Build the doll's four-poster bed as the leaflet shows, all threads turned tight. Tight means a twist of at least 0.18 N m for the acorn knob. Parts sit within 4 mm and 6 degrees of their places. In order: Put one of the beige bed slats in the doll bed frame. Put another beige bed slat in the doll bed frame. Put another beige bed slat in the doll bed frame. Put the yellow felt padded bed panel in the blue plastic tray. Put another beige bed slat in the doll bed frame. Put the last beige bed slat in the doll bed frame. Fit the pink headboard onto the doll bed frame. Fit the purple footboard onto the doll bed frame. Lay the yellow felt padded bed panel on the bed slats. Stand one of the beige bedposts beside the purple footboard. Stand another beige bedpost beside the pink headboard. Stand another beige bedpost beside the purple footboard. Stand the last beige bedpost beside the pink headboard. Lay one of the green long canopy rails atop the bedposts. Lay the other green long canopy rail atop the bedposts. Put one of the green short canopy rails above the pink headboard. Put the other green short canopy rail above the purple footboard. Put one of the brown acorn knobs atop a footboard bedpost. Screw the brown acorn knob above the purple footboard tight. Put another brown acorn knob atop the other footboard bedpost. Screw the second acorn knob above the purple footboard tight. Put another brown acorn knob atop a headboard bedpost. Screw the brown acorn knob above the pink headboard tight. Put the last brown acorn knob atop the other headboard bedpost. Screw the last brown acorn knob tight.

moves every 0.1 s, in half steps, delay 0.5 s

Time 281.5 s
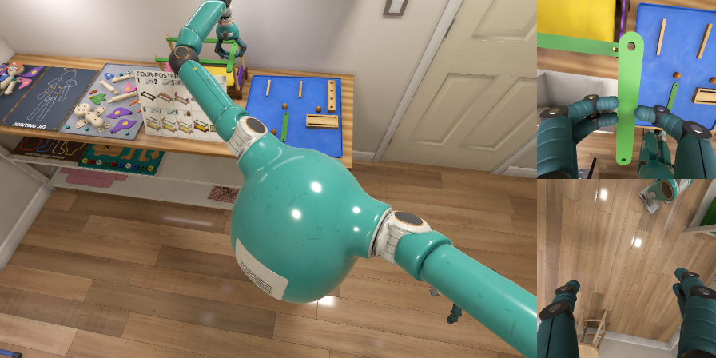C560 R620741281500600500482500598126t500425646i512574647m488574647e602621241 L449683508500600500600500492018t500518629i512483630m488483630e423636439

B483537492
B482538492
B481538492
B481539492
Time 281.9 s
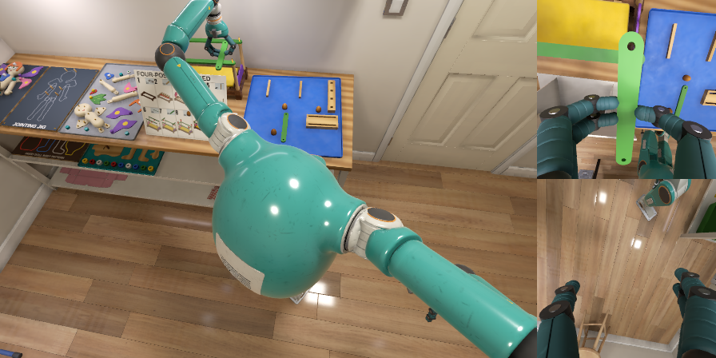C560 R604741282500600500484500599126t500425646i512574647m488574647e585621242 L437683513500600500600500490018t500518629i512483630m488483630e410636445

B481540491
B481540492
B481540492
B481539492
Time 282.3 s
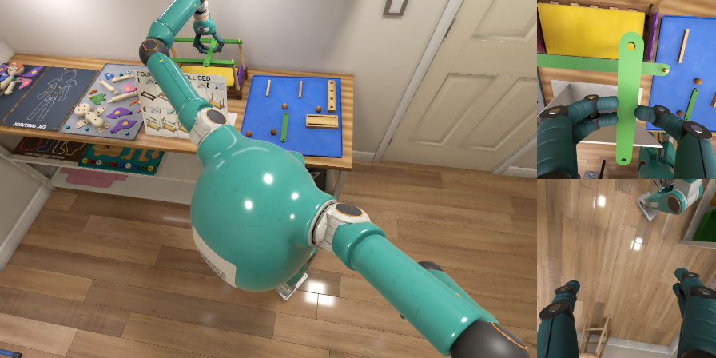C560 R586741285500600500487500599126t500425646i512574647m488574647e565621245 L424683519500600500599500488018t500518629i512483630m488483630e395636452

B481539491
B481538492
B482537492
B482536493
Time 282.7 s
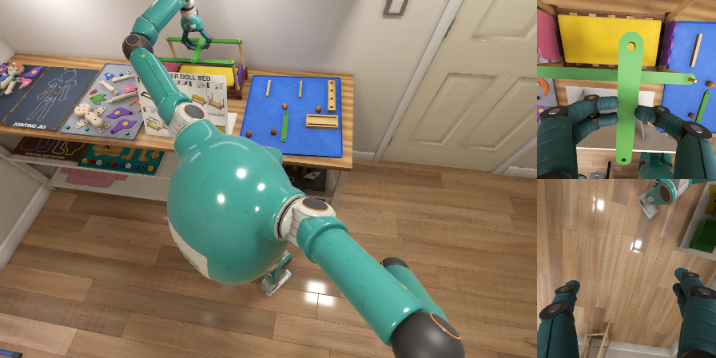C560 R566741288500600500489500599126t500425646i512574647m488574647e544621249 L410683526500600500599500485018t500518629i512483630m488483630e379636459

B483535493
B484534493
B485532493
B485530494
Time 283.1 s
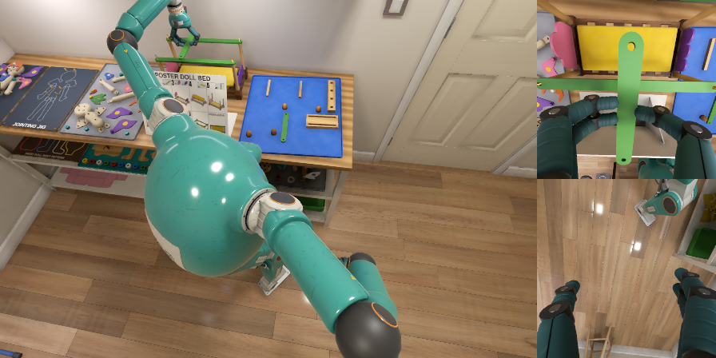C560 R546741291500600500492500600126t500425646i512574647m488574647e524621253 L397683533500600500599500483018t500518629i512483630m488483630e364636467

B486528494
B487526494
B489523495
B490521496
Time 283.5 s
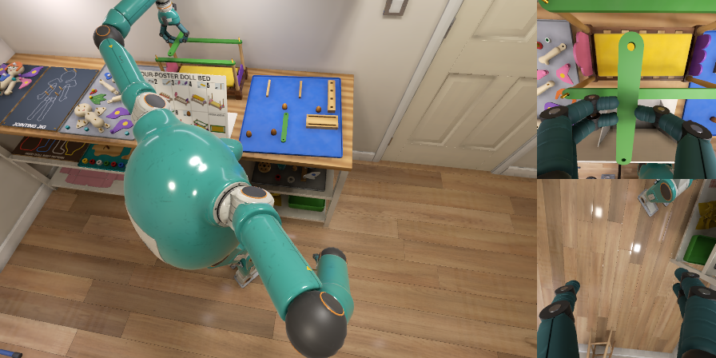C560 R529741295500600500494500600126t500425646i512574647m488574647e506621257 L385683540500600500598500481018t500518629i512483630m488483630e351636474

B491518496
B492516497
B494513497
B495510498
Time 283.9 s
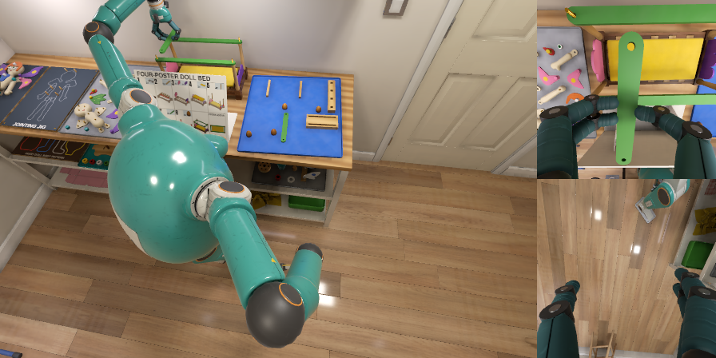C560 R514741298500600500496500600126t500425646i512574647m488574647e492621260 L375683546500600500598500479018t500518629i512483630m488483630e341636480

B496507499
B498504499
hold
hold
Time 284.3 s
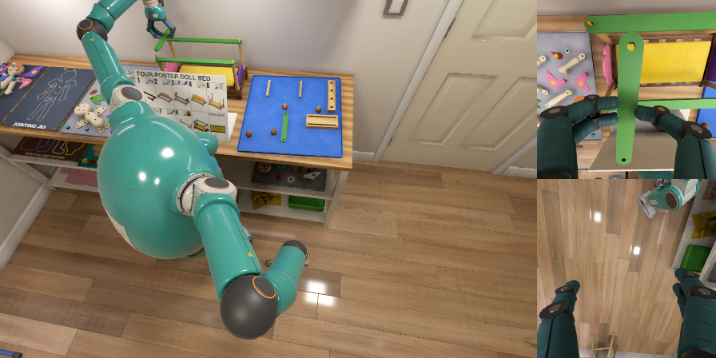C560 R507741300500600500497500600126t500425646i512574647m488574647e484621262 L370683549500600500598500478018t500518629i512483630m488483630e335636484

hold
hold
Li500514494m500515492
hold
